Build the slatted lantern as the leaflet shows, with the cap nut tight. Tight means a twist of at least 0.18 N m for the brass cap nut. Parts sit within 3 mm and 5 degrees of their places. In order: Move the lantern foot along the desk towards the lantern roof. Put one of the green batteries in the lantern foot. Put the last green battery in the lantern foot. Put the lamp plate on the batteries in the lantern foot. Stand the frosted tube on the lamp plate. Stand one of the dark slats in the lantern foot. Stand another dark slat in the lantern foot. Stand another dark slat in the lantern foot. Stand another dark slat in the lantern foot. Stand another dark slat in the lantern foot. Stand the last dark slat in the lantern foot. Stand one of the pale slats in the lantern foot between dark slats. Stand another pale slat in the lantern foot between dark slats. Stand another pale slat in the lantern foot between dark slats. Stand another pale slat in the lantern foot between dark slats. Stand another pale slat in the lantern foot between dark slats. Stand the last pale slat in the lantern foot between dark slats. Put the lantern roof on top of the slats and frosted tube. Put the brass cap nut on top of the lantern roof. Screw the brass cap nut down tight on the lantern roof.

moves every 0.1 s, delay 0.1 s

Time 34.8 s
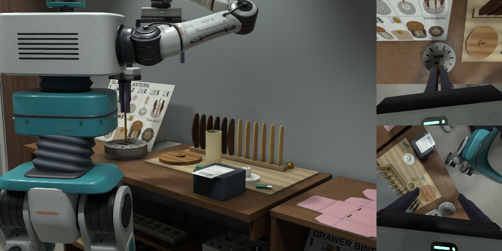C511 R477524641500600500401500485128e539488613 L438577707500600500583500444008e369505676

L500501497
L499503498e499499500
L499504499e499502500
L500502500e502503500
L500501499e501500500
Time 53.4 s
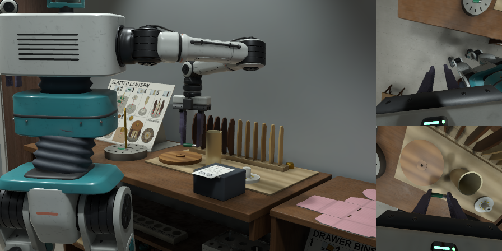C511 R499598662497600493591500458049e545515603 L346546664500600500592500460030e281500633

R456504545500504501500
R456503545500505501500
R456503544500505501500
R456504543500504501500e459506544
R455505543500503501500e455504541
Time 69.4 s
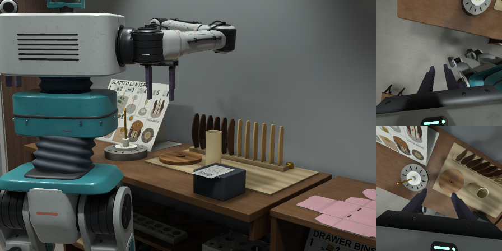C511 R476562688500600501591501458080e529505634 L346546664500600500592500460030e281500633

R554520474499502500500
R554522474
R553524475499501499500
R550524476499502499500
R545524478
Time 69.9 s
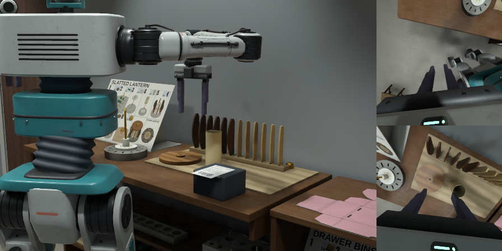C511 R506574673500600500589501455080e544510608 L346546664500600500592500460030e281500633

R534521484
R522518489
R511510494
hold
hold
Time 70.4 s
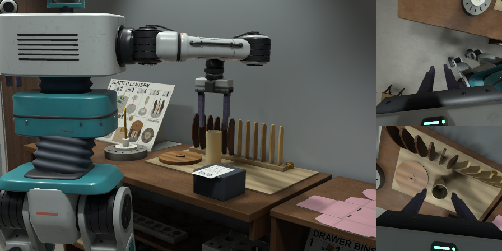C511 R522584665500600500589500454080e547512595 L346546664500600500592500460030e281500633

R500500501
R500502501
R500511500
R500520500e500500502
R500522500
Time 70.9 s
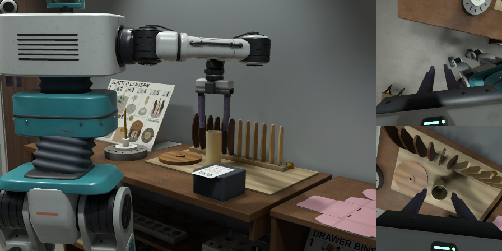C511 R522586665500600500589500454080e547512595 L346546664500600500592500460030e281500633

R500517500
R500510500
hold
R499500500
R499500500500500500471
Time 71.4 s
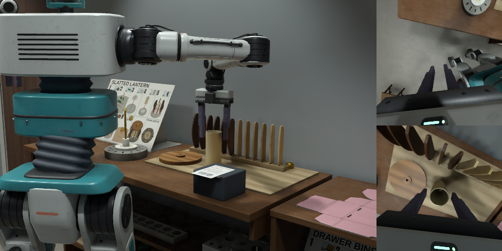C511 R522593665500600500589500454080e547513596 L346546664500600500592500460030e281500633

R500500500
hold
hold
hold
hold
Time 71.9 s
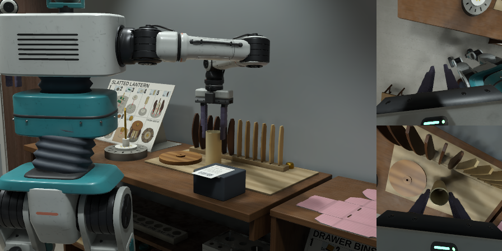C511 R522593665500600500589500454056e547513596 L346546664500600500592500460030e281500633

hold
hold
R499487501500500500490
R495475502500500500490
R485468507500500500490
R474467513500499500500
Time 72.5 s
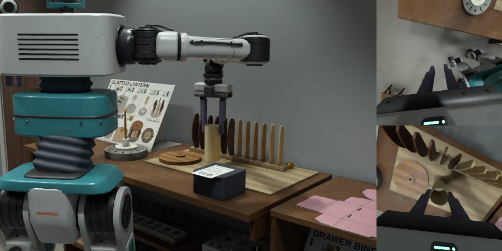C511 R520586666500600500588500453056e547512596 L346546664500600500592500460030e281500633

R464466518500498500500
R457465521
R454466522500499500500e485489542 Le500500500
R454467522500498500500e481487543
R453468523500498500500e477486543
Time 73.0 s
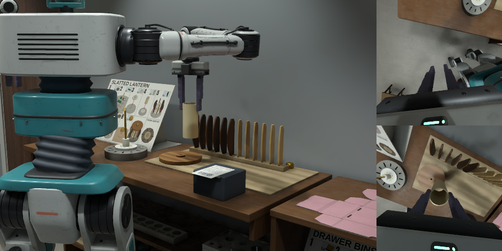C511 R499567677501600500590499456056e542508613 L346546664500600500592500460030e281500633

R453468523500498501500
R453469523500498500500
R453470523500498500500
R451471523501497500500
R450473524e459482532
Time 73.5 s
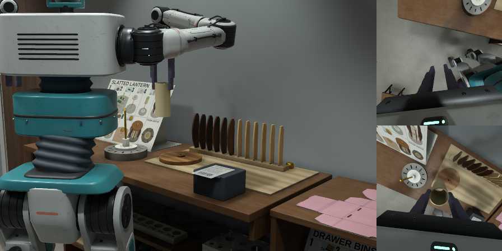C511 R473550690501600499591499459056e526500636 L346546664500600500592500460030e281500633

R450478524500498500500e456475527
R450484525e453475523
R452491524501499501500
R456499522
R467506517501499500500
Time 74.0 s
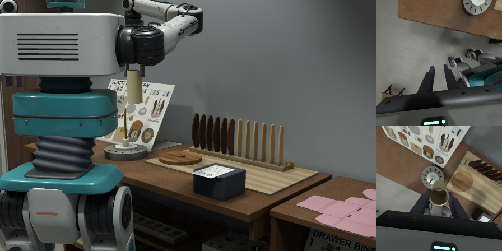C511 R445541703501600498593499462056e501490652 L346546664500600500592500460030e281500633

R479510511501499500500
R490507505
hold
hold
hold
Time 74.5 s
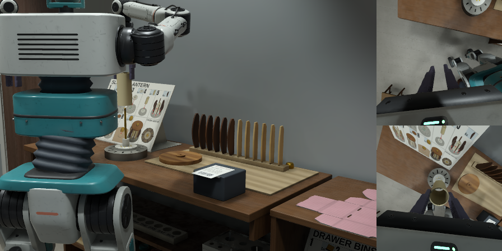C511 R437544707501600499593499463056e490491656 L346546664500600500592500460030e281500633

R500515500
R500530500
R501538500
R500541500e506518501
R500543500e506518500
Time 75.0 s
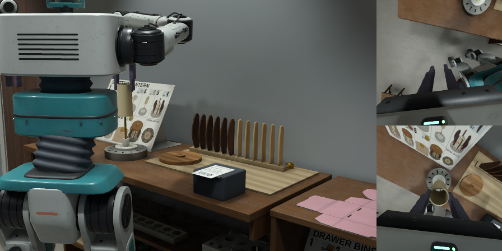C511 R438557707501600499593499463056e492497657 L346546664500600500592500460030e281500633

R500542500e503518501
R500540500
R500537500
R500530500
R500521500
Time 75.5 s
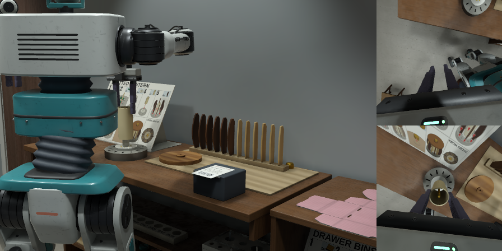C511 R438579707501600499593499463056e493507657 L346546664500600500592500460030e281500633

R500511500
hold
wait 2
R500501500
R500503500
R500505500
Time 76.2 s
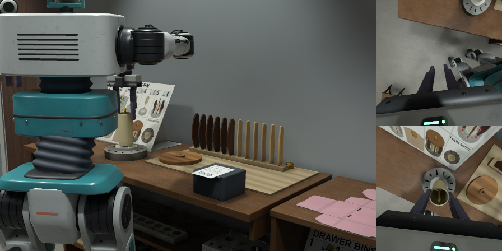C511 R438583707500600499593499463056e493511657 L346546664500600500592500460030e281500633

R499505500
hold
hold
hold
R501500500500500500519
hold
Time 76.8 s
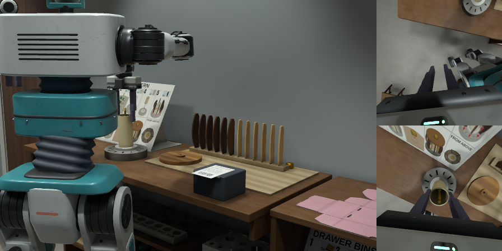C511 R437585707501600500593499463056e493512657 L346546664500600500592500460030e281500633

hold
hold
hold
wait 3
R499488500
R500474500
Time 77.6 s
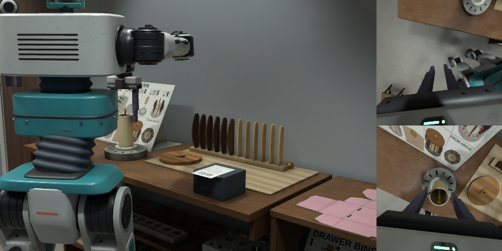C511 R438585707501600499593499463075e493512657 L346546664500600500592500460030e281500633

R501463500
R504458501e503478498
R509458501e503476498
R515461502500500500460e507479496
R523471503500501500460
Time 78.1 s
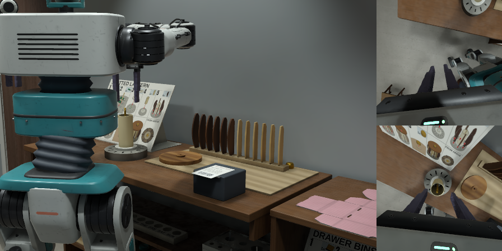C511 R440564707501600500593499463075e494502656 L346546664500600500592500460030e281500633

R530482504500502500460
R541494506500505500500
R550502508500507500460
R557511508500509500473
R559516508500511500500e527505486
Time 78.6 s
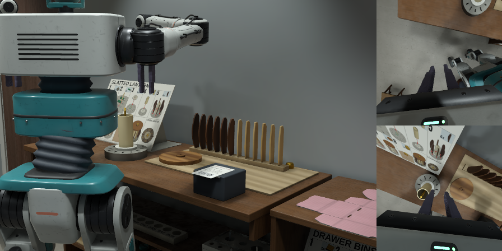C511 R462558710500600500589500455024e505499652 L346546664500600500592500460030e281500633

R559520508500512500500
R559521508500512499500
R558524508500511499500
R555524508500510500500
R547523507500507500500
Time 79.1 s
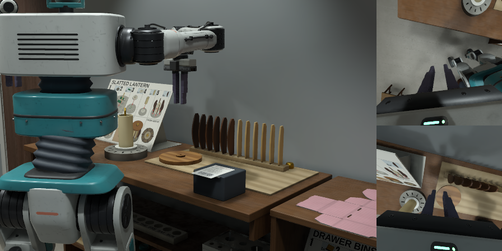C511 R494570714500600499578500437023e518504644 L346546664500600500592500460030e281500633

R537522505501505499500
R522523503
R510525502e500509501
R502527501e499509500
R500525500500500500500e498509502
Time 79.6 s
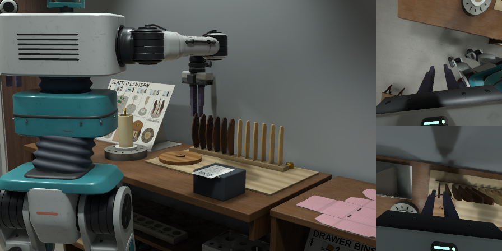C511 R508583716500600500573500432023e520511642 L346546664500600500592500460030e281500633

R500515500
R500505500
hold
hold
R500500500500500500477
hold
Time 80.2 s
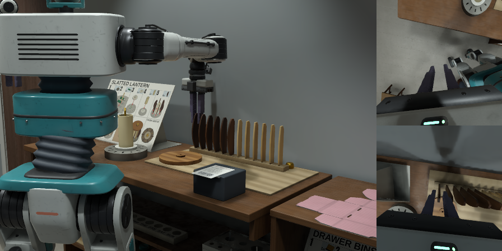C511 R508589716500600500573500432023e520513643 L346546664500600500592500460030e281500633

hold
hold
hold
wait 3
R499487500
R497476501
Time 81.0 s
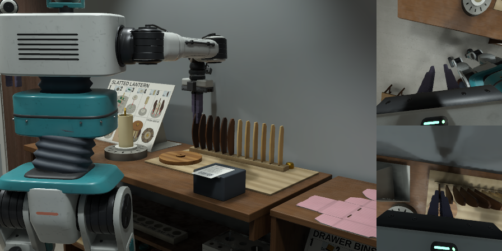C511 R508589716500600500573500432005e520513643 L346546664500600500592500460030e281500633

R486474504500502500500
R472479509500505500500
R457484514500513500500
R446488517500521500500
R440492518500528500500e459493523
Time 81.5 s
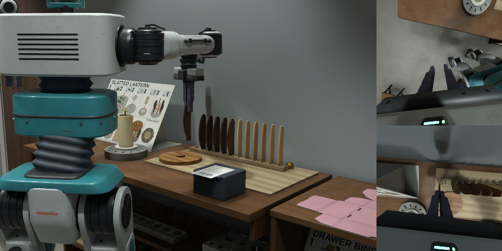C511 R497577720500600500566500425005e514509647 L346546664500600500592500460030e281500633

R439494518500533500500
R439495516501536500500
R440498512501536500500
R441500506501535500500
R444501499501533501500
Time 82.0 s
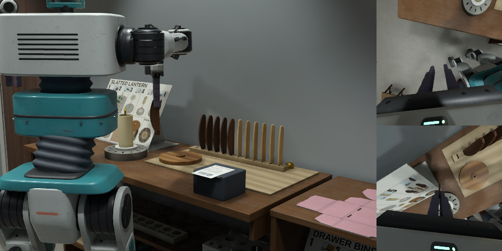C511 R464574729501600499510499401005e489507658 L346546664500600500592500460030e281500633

R449502491501530500500e478498503
R454504485500527500500 Le500498499
R455507478500524501500
R457510473500521501500
R466513477500514500500
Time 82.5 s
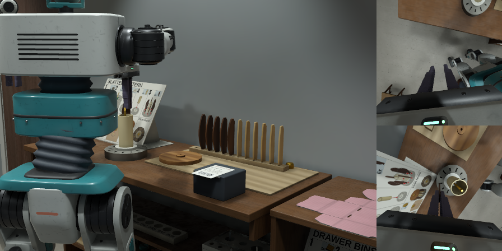C511 R435576723500600500457500410005e477507660 L346546664500600500592500460030e281500633

R477512484500508500500
R489508492
hold
hold
hold
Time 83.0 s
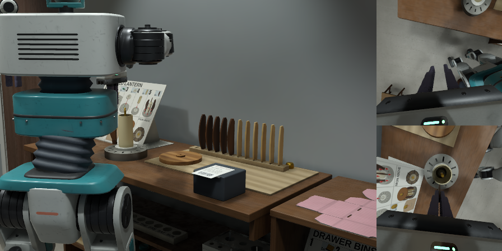C511 R425581715500600501444501417005e476509660 L346546664500600500592500460030e281500633

R500500500
hold
R500502500
R500503500
R500505500
R500508500
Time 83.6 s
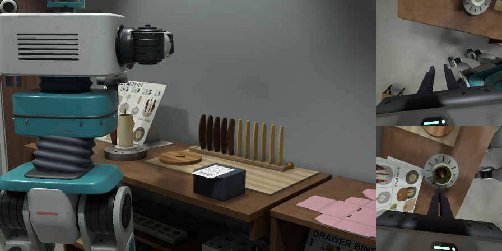C511 R425582716500600500444500417005e476510660 L346546664500600500592500460030e281500633

R500510500
R500510500
R500514500
R501517500
R502517499
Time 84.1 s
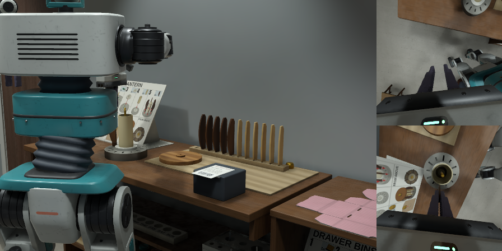C511 R424584716500600501444501417006e475511660 L346546664500600500592500460030e281500633

hold
hold
R503506499
R503499500
R503496500500500501500
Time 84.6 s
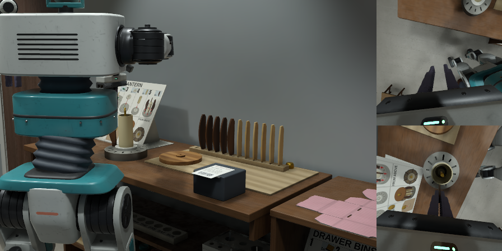C511 R424584716499600501444501417005e476511660 L346546664500600500592500460030e281500633

R501494500501500503500
hold
R500500500
hold
R500501500
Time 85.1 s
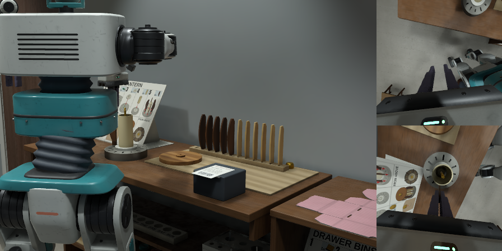C511 R424583716497600502444500417005e478511660 L346546664500600500592500460030e281500633

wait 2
R500501501
hold
R500503500
R499504500
R500505500
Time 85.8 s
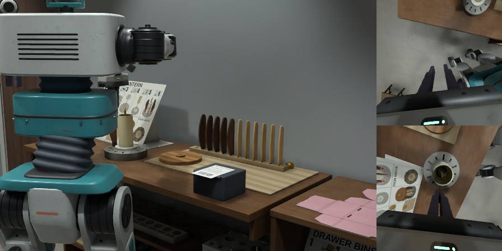C511 R424584716497600502444500417005e478511660 L346546664500600500592500460030e281500633

R500505500
hold
hold
R500502500
R500498500
R501496500
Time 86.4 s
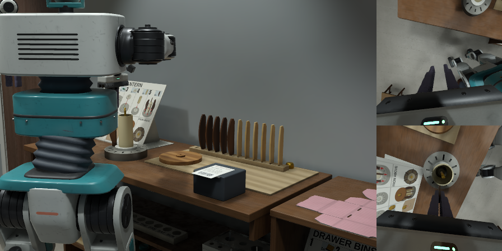C511 R424584716497600502444500417005e478512660 L346546664500600500592500460030e281500633

R501495500
hold
R500500500
R500501500
hold
hold
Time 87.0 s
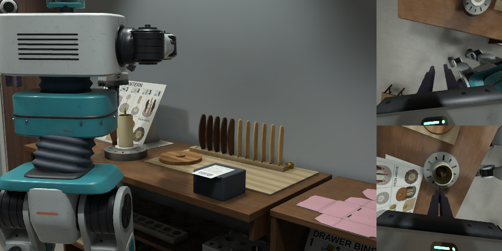C511 R425583716497600502444500417005e478511660 L346546664500600500592500460030e281500633

R499501500
R499502500
R500503500
R500504500
R500505500
R500505500
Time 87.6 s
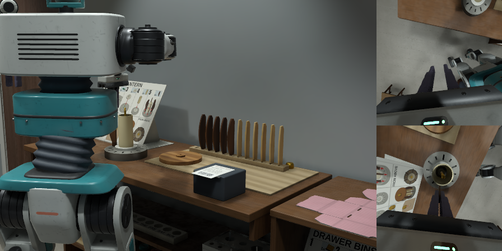C511 R424584716497600502444500417005e478512660 L346546664500600500592500460030e281500633

hold
hold
R500502500
R500498500
R500496500
R500495500
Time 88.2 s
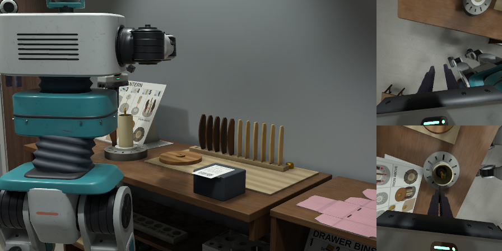C511 R424584716497600502444500417005e478512660 L346546664500600500592500460030e281500633

hold
R501501500
hold
hold
hold
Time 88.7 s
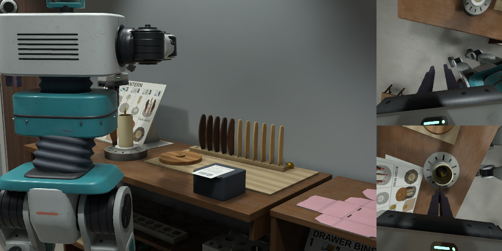C511 R425583716497600502444500417005e478512660 L346546664500600500592500460030e281500633

R499500500
R498501501
R498503501
R499504500
R500505500501500500500
R500505500
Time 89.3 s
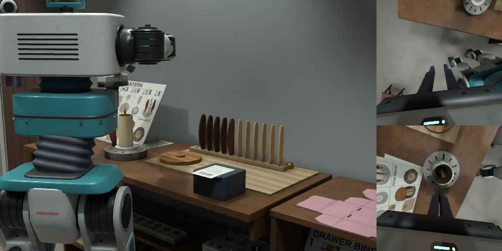C511 R424584716497600501444500417005e477512660 L346546664500600500592500460030e281500633

hold
hold
hold
R501503500
R502506499e502499500
R502508499
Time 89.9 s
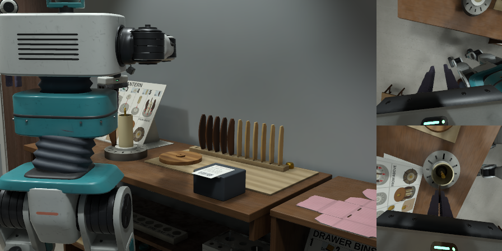C511 R424586716497600502444500417005e478513660 L346546664500600500592500460030e281500633

R501508500
R501506500
hold
hold
R501502500500500499510
R501502500499500500507
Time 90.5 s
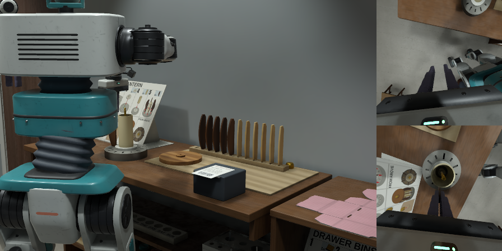C511 R424589716496600502444500417005e478514660 L346546664500600500592500460030e281500633

hold
R501502499500500499500
hold
hold
hold
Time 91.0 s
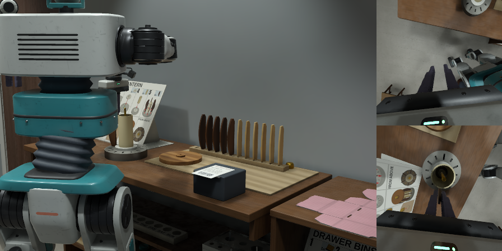C511 R425589716497600502444500417012e478514660 L346546664500600500592500460030e281500633

hold
hold
R499488500500500500510
R500475500
R500470500
